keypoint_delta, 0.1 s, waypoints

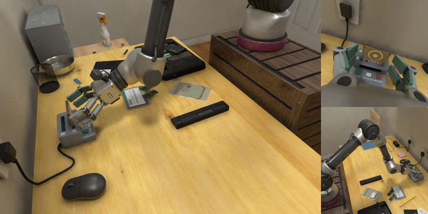R -282 424 510, -84 41 -35, -38 0 92, 90. Camera 515, -3 64 77, 100 5 0

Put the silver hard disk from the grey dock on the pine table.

R500499499484502539516502466
